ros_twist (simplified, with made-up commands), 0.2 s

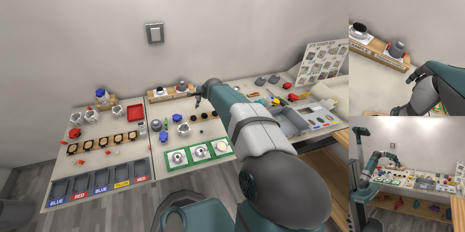R 199 668 115, -9 2 -100, 35 94 -1, 42, tips 15 8 124, 15 85 125, 6 43 74. Base. Head 76 55. Camera -43 244 633, 14 56 -82, 97 -24 0

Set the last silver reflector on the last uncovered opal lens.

twist: {linear: {x: 0.007, y: 0.012, z: -0.003}, angular: {x: 0.02, y: 0.01, z: 0.02}}
gripper: {position: 0.041}
thumb: {thumb_x: 0.000, thumb_y: 0.000, thumb_z: 0.000}
index: {index_x: 0.000, index_y: 0.000, index_z: 0.000}
middle: {middle_x: 0.000, middle_y: 0.000, middle_z: 0.000}
cmd_vel: {linear: {x: 0.000, y: 0.000}, angular: {z: 0.00}}
head: {pan: 0.00, tilt: 0.00}
